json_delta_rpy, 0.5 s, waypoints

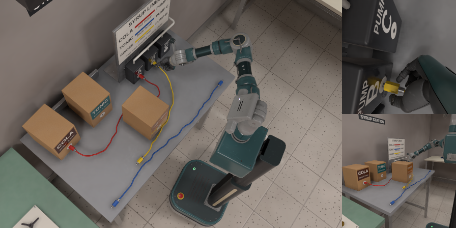R 605 -360 55, 70 43 -57, -14 -70 -70, 15, tips 15 26 125, 15 69 125, 6 44 74, -10 40 67, -22 39 60. Base. Camera 191 577 1665, 11 -40 -91, -88 -46 9

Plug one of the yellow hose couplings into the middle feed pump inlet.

{"arm": {"position": {"x": -0.2, "y": -0.2, "z": 0.0}, "grip": 0.07, "thumb": {"thumb_x": 0.1, "thumb_y": 3.7, "thumb_z": -0.9}, "index": {"index_x": 0.1, "index_y": -9.5, "index_z": 0.1}, "middle": {"middle_x": -0.7, "middle_y": 0.2, "middle_z": -0.2}, "ring": {"ring_x": 0.0, "ring_y": 0.0, "ring_z": -1.1}, "little": {"little_x": 0.2, "little_y": 0.0, "little_z": 0.1}}, "base": {"forward": 0.1, "left": -0.1, "turn_left": 0.0}}
